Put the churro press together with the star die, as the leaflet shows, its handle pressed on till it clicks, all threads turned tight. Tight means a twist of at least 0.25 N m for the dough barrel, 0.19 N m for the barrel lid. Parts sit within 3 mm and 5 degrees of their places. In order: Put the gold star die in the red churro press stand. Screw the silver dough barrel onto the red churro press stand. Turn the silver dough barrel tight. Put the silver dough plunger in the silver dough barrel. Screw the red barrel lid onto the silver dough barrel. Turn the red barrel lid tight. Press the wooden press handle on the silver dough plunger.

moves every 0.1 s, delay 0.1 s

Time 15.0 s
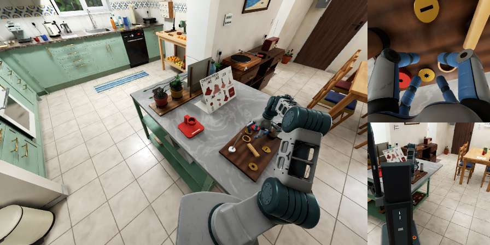C547 R627670386500600500405500531057t500461657i538500657m500538657r462500657e603577323

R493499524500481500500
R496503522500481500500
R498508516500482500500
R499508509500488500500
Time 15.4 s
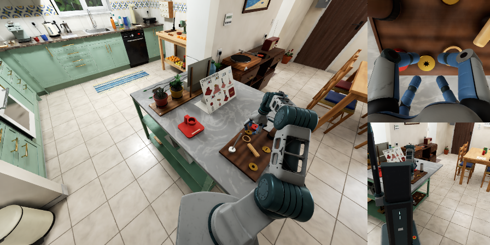C547 R624670394500600500400500502057t500461657i538500657m500538657r462500657e601581329

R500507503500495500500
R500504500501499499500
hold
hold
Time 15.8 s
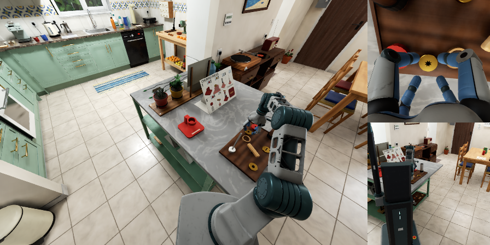C547 R624673396500600500400500495057t500461657i538500657m500538657r462500657e601583332

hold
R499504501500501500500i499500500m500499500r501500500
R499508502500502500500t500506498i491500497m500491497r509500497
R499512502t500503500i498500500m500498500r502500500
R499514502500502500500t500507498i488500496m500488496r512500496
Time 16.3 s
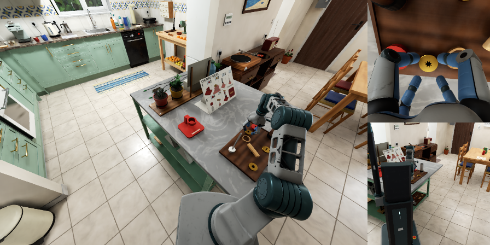C547 R624674396500600500400500496054t500463657i536500657m500536657r464500657e601584332

R500512501t500498501i502500501m500502501r498500501
R500509500t500498501i504500501m500504501r496500501
hold
Rr497500501
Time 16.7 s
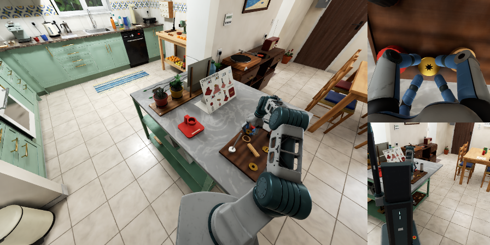C547 R624679397500600500400500498050t500464657i534500657m500534657r466500657e601586334

R500500500
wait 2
Rt500505500i496500500m500496500r504500500
hold
Rt500505500r505500500
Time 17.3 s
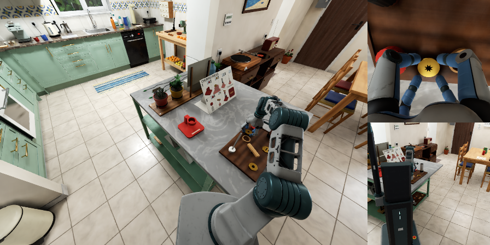C547 R624680397500600500400500498048t500467657i534500657m500534657r466500657e601586334

Rt500505500i496500500m500496500r504500500
Rt500502500r504500500
Rt500499500i496500500m500496500r504500500
Ri501500500m500501500r501500500
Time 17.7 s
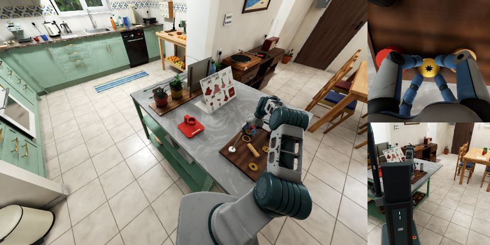C547 R624679397500600500400500498041t500470658i530500657m500530657r471500658e601586334

Rt500507498i493500498m500493498r507500497
Rt500507498r507500497
hold
Rt500504499i495500498m500495498r505500498
Ri495500498m500495498r506500498
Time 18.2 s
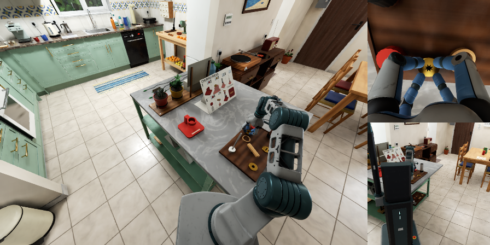C547 R624679397500600500400500498030t500476656i525500656m500525656r476500656e601586334

Rt500504499i494500498m500494498r507500498
Rt500505498i493500497m500493497r508500497
R500501500t500506498i491500497m500492497r509500497
Ri490500496m500490496r510500496
R500500500t500507497i489500495m500489495r512500495
R500499500t500508496i488500494m500488494r513500494
Rt500509496i487500494m500487494r514500494
Rt500510496i485500493m500486493r515500493
R500498500i484500493m500484493r516500493
R500496500500499500500t500511495i483500492m500483492r517500492
R500491500500496500500t500512494i482500491m500482491r519500491
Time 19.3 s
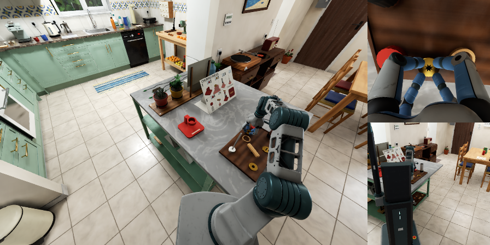C547 R624679396500600500400500498030t500476656i525500656m500525656r476500656e601586334

R498486501500493500500t500513494i481500490m500481490r520500490
R489483501500488500500i480500490m500480490e496496497
R478482503500483500500t500514493i479500489m500479489r522500488
R465482504500480500500t500515492i477500488m500478488r523500487
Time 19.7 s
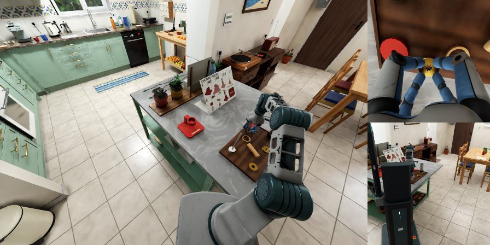C547 R621673397500600500401500484030t500476656i525500656m500525656r476500656e600584332

R454481505500480500500t500516492m500477487r524500487
R448483506499480500500i475500487m500476487r525500486
R447484506499481500500t500517491i474500486m500475486r526500485
R446485506500481501500t500518491i473500485m500474485r527500485
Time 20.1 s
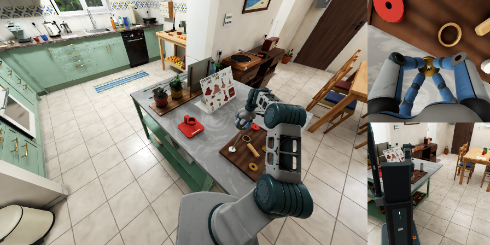C547 R602666399501600500410501456030t500476656i525500656m500525656r476500656e592579331

R446486506500480501500t500519490i472500484m500472484r528500483
R447486506500480500500
R447488506500480500500t500520489i470500482m500470482r530500482e476499504
R446489506500480500500t500521489i469500482r531500481
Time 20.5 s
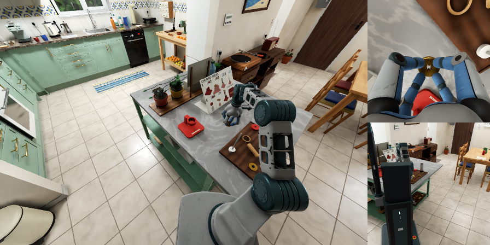C547 R576659402500600500429500429030t500476656i525500656m500525656r476500656e578575332

R447490506500481500500i468500481m500469481r532500480
R445491507499481500500t500522488i467500480m500468480r533500479
R445491507499480500500t500523487i466500479m500467479r534500478
R446489507500480501500i465500478m500466478r535500477
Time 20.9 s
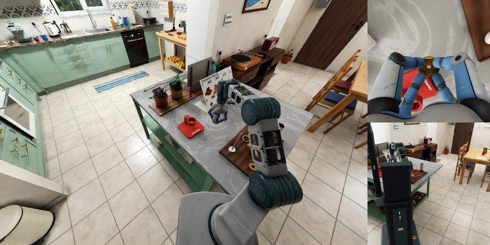C547 R556656404500600500449500414030t500476656i525500656m500525656r476500656e569575335

R447488506500481501500t500524486i465500477m500465477r536500476
R447487506500481500500t500525486i464500476m500464476
R447489506500480500500t500526485i463500475m500463475r537500474
R450491506500480500500i462500474m500462474r538500473e471508510
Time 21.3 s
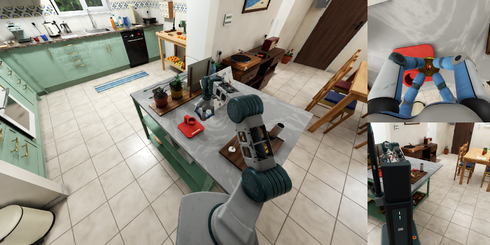C547 R533651407500600500476500403030t500476656i525500656m500525656r476500656e557575339

R456494505500481500500t500527484i461500473m500461473r539500472e474510509
R468499503501485500500
R481503502501490500500t500528483i459500471m500460471r541500471
R493502501t500529482i459500470m500459470r541500469
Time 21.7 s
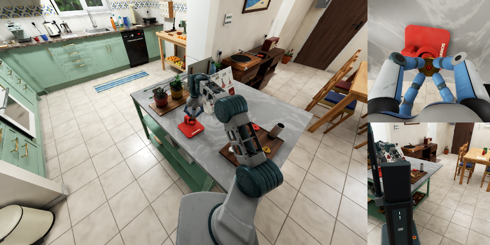C547 R517650409501600500500500400030t500476656i525500656m500525656r476500656e546578343

R498500501500499501500i458500469m500458469r542500468
Rt500530481i457500468m500457468r543500467
hold
Rt500531480i456500466m500456466r544500465
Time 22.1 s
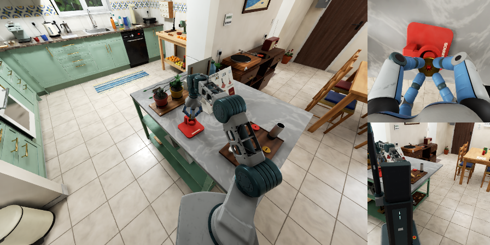C547 R516650409500600500503500400030t500476656i525500656m500525656r476500656e545579343

R500502499
R501506499
R501511500
R501516500
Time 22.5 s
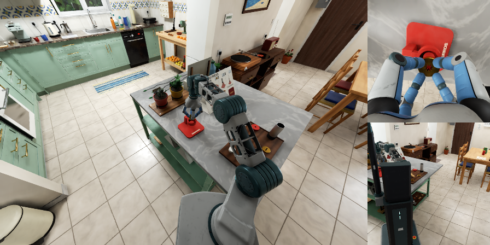C547 R516652409500600500503500400030t500476656i525500656m500525656r476500656e545579343

R500516500
R500513500
R500509500
R500507499
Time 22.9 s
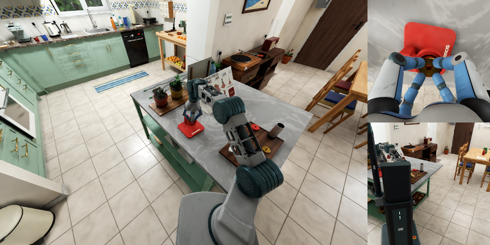C547 R516658409500600500503500400030t500476656i525500656m500525656r476500656e545581344

R500505499
hold
hold
hold
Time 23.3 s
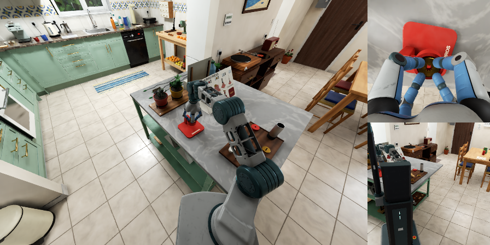C547 R516660409500600500503500400030t500476656i525500656m500525656r476500656e545582344

Rt500528483i459500471m500460471r541500470
Rt500510493i480500488m500480488r520500488
R500498500t500488501i508500500m500509500r491500500
R500497500t500480502i520500502m500520502r480500502
R500494500t500478503i523500503m500524503r477500503
R500489500t500489501i515500502m500515502r485500502
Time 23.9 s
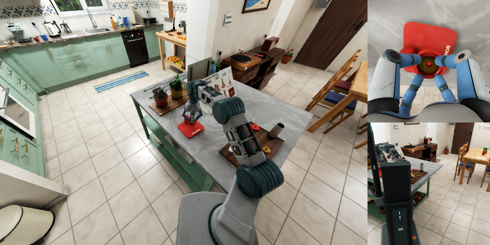C547 R516659409500600500503500400055t500461657i536500657m500536657r465500657e545582344

R500480500i505500500m500505500
R500473500r499500500
R500477500t500501500
R500484500
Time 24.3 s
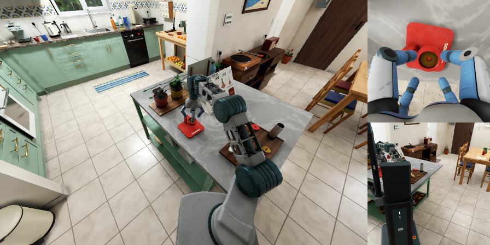C547 R516650409500600500503500400071t500455657i545500657m500545657r455500658e545578343

R500492500
hold
hold
hold
R507500499t500495500i505500500m500505500r495500500
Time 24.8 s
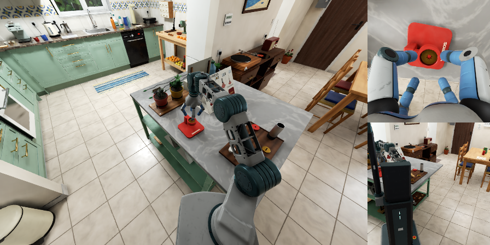C547 R516647409500600500503500400070t500456657i545500657m500545657r455500658e545578343

R515499497
R529497495500501500500
R541496492500502500500e527495488
R550495491500504500500e532493485
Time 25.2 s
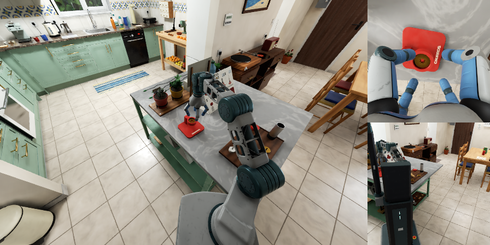C547 R524647408500600500502500400079t500451657i549500657m500549657r451500658e549576341

R555495490500505500500
R555495490500507500500
R555495490499510500500
R556493490499513500500
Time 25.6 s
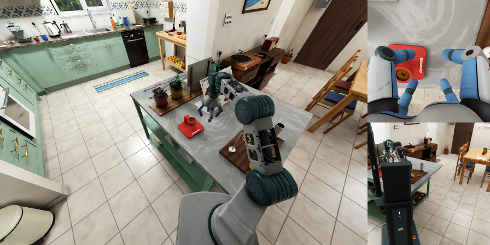C547 R547645403500600501493501400079t500451657i549500657m500549657r451500658e563572334

R556493491500514500500
R555493490500516500500
R555492490499518500500
R555493491499518499500e524501490
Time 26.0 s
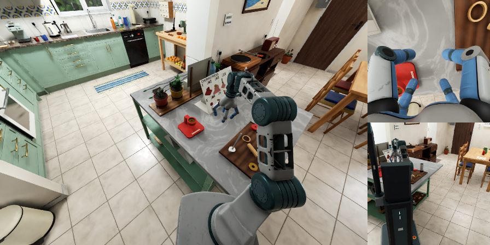C547 R571642399499600500471500404079t500451657i549500657m500549657r451500658e575568328

R556495491500518499500
R556497490500519500500
R556497491500519500500
R555498492500519500500
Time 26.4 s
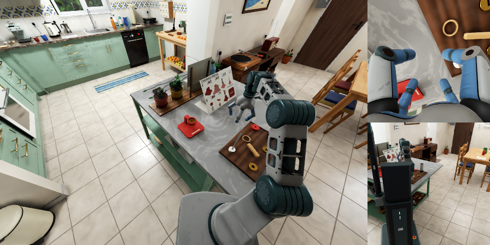C547 R594640395500600500446500416079t500451657i549500657m500549657r451500658e585568324

R555498491500518500500
R556499490500517500500
R556499490500515499500
R556500491500512499500
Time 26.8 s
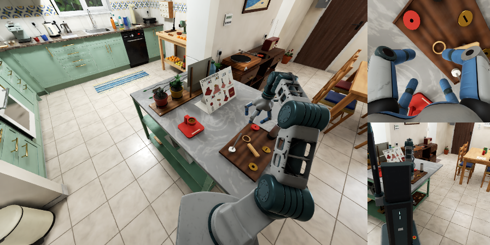C547 R621639391500600500425500434079t500451657i549500657m500549657r451500658e598570323

R555500491500510500500
R556501491500507500500
R555502491500504499500
R551504492500502499500e525529507
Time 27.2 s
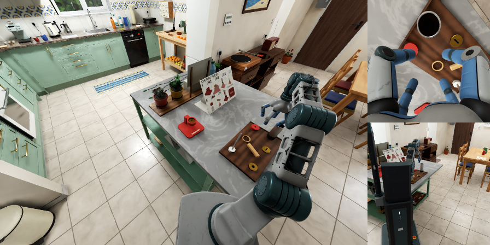C547 R642639388499600500418500442079t500451657i549500657m500549657r451500658e606575324

R545506493e525531508
R533508495
R518508498
R507504500
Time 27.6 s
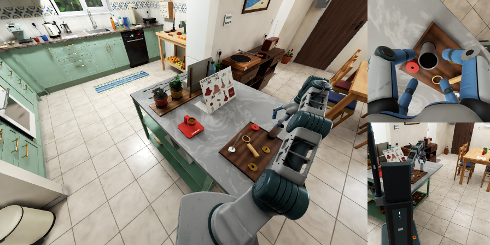C547 R658642385500600500418500443079t500451657i549500657m500549657r451500658e615586327

hold
hold
hold
hold
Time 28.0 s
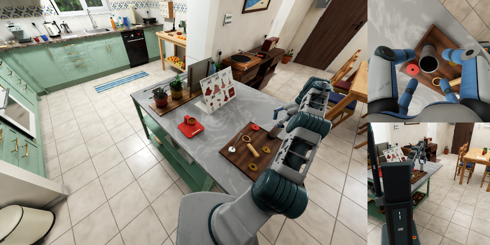C547 R660643385500600500418500443079t500451657i549500657m500549657r451500658e616587327

hold
R500504500t500505500i495500500m500495500r505500500
R499509500
R500517499t500505500r505500500
R500523499t500505500i495500500m500495500r505500500
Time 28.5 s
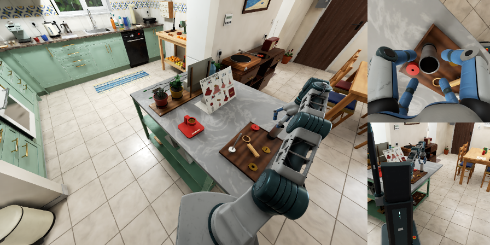C547 R659645385500600500418500443073t500454657i546500657m500546657r454500658e617588327

R500525500t500505500i495500500m500495500r506500500
R500524500t500505500i495500500r506500500
R500519500t500505500i496500500m500496500r506500500
R500512500t500505500i496500500m500496500r505500500
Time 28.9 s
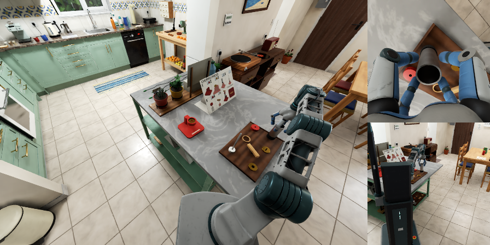C547 R659655384500600500418500443062t500461657i541500657m500541657r460500658e617589326

R500505500t500505500i496500500m500496500r505500500
Rt500505500i496500500m500496500r505500500
Rt500505500i496500500m500496500r505500500
Rt500500499i496500500m500496500r505500500
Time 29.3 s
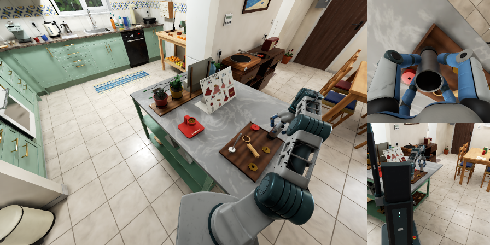C547 R660658384500600500418500443050t500467658i536500657m500536657r467500658e617590326

Rt500499499i496500500m500496500r500500499
Rt500499500i501500500m500496500r500500499
Rt500502500i498500499m500498499r505500498
Rt500507498i491500497m500492497r512500496
Rt500510497i485500495m500487495r517500495
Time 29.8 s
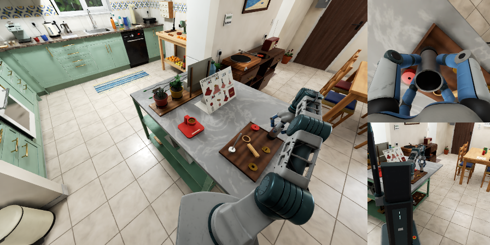C547 R659658384500600500418500443046t500467657i533500657m500533657r468500657e617590326

R500497500t500510497i485500495m500485495r517500494
R500492500t500509497m500486495
R496487501
R488485502500499500500
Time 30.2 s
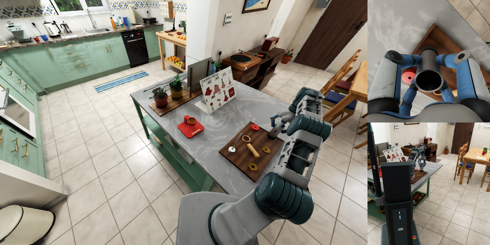C547 R659657384500600500418500443044t500468657i532500657m500532657r469500657e617590326

R475484504500497500500
R462485506500495500500
R451485507500493500500e478480493
R446486508500492500500
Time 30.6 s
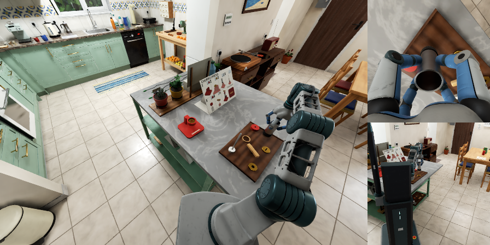C547 R647651386500600500421500439044t500468657i532500657m500532657r469500657e612583324

R445486509500489500500
R445486509500487501500
R445487509500484501500
R445488508499482501500
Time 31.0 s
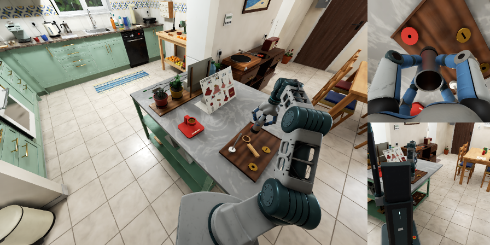C547 R621645391500600501434501425044t500468657i532500657m500532657r469500657e599574322

R444488509499481500500
R444488509500481500500e476494502
R445488508500481500500e477498502
R445488508500481501500e478496504
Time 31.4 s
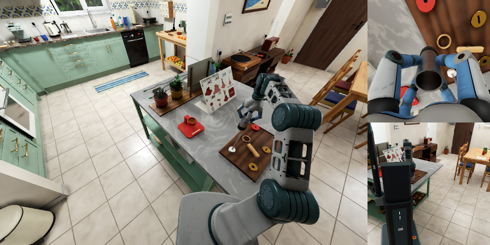C547 R601642394501600500455500411044t500468657i532500657m500532657r469500657e591571322

R444488508500481501500e478497506
R444488508500481500500e475497508
R445487507500481500500
R445486507500480500500
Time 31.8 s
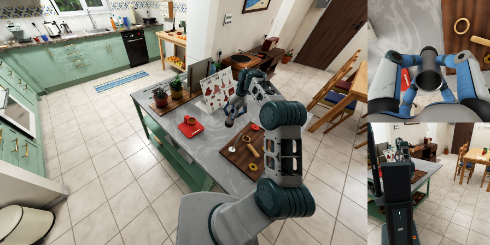C547 R577637397500600500481500402044t500468657i532500657m500532657r469500657e581570325

R445486508500482500500
R445489509500485500500
R445492510500489501500
R445493511500492501500
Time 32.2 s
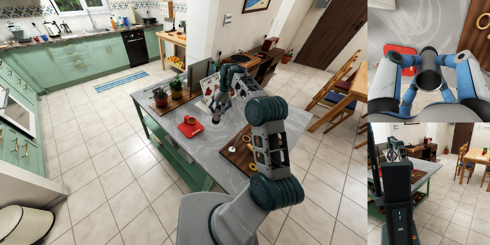C547 R554632401500600500506500400044t500468657i532500657m500532657r469500657e569569329

R445494511500495500500e472517521
R444496512500497500500e469514523
R447499511e468506520
R451501511e468500517
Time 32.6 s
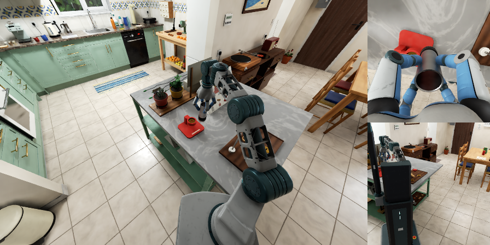C547 R530631406500600500513500401044t500468657i532500657m500532657r469500657e557575338

R461504508e475504515
R475505505e486507512
R489506502t500509496i486501494m501487495r517501493e494508506
Ri486501494m501487495r517501493
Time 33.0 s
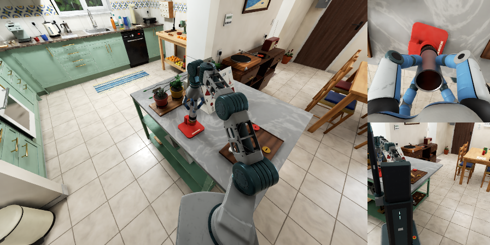C547 R516633409500600500513500401044t500468657i532500657m500532657r469500657e547577345

Ri486501495m501487495r517501494
Rt500509497i486501495m501487495r517501493
Ri486501495m501487495r517501493
Ri486501495m501487495r517501493
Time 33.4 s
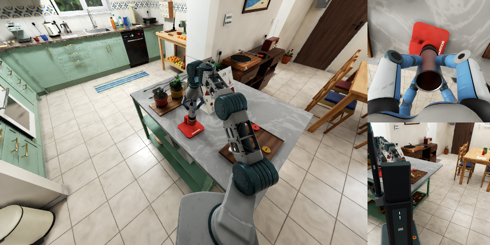C547 R516633409500600500513500401044t500468657i532500657m500532657r469500657e546577345

Ri486501495m501487495r517501493
Ri486501495m501487495r517501493
R501498499i486501495m501487495r517501493
Ri486502495m501487495r517501493
Ri486502495m501487495r517502493
Ri486502495m501487495r517502493
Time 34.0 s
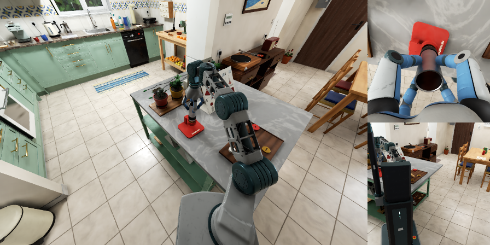C547 R516633409500600500513500401044t500468657i532500657m500532657r469500657e546577345

Ri486502495m501487495r517502493
R500499499i486502495m501487495r517502493
R500502499i486502495m501487495r517502493
R500505499i486502495m501487495r517502493
R500506500i486502495m501487495r517502493
R500505500i486502495m501487495r517502493
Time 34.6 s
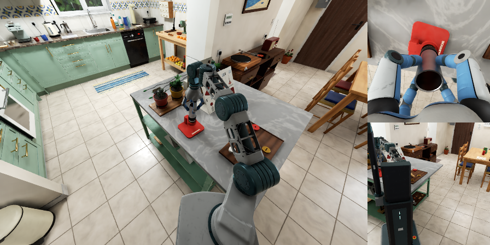C547 R516635409500600500513500401044t500468657i532500657m500532657r469500657e547578345

R500505499i486502495m501487495r517502493
R500503499500501500500i486502495m501487495r517502493
R500501500500505500500i486502495m501487495r517502493
R501500499500512500500i486502495m501488496r517502494
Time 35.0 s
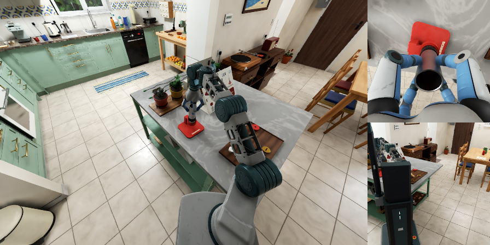C547 R516637409500600500511500401044t500468657i533500657m500532657r469500657e547581345

R501500499500523500500i486502495m501488496r517502494
R501500499500534500500i486502495m501488495r517502493
R501500499500544500500i486502495m501488496r517502493
R500500499499551500500i486502495m501488496r517502493
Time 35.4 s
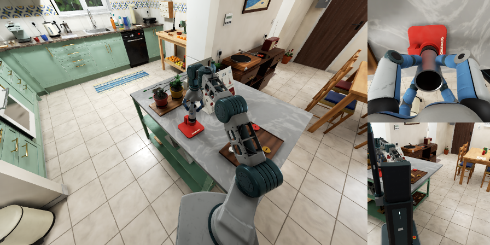C547 R516637409499600500473500404044t500468657i532500657m500531657r469500657e547580344

R500500499499555500500i486502495m501488496r517502493e496499499
R500500499499556500500i486502495m501488496r517502493
R501500499500555500500i486502495m501488495r517502493e496493498
R500500499500555500500i486502495m501487495r517502493e496483496
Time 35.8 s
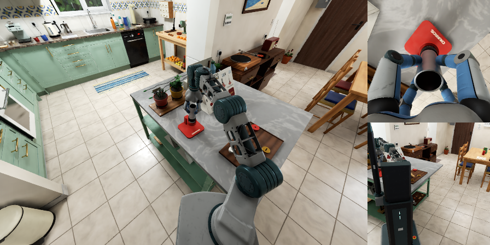C547 R516638409500600500413500451044t500468657i532500657m500532657r469500657e545580343

R500500499499555500500i486502495m501487495r517502493
R500500499499555500500i486502495m501487496r517502493
R500500499500555500500i486502495m501487496r517502493
R500500498500555500500i486502495m501487495r517502493
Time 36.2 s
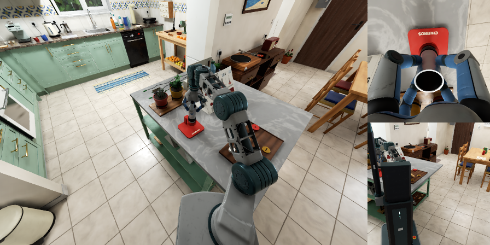C547 R516638409500600500404500529044t500468657i532500657m500532657r469500657e544575343

R500500499499554500500i486502495m501487495r517502493
R500500499499554500500i486502495m501487495r517502493
R500500499500555500500i486502495m501487495r517502493e499499500
R500500499500555500500i486502495m501487495r517502493
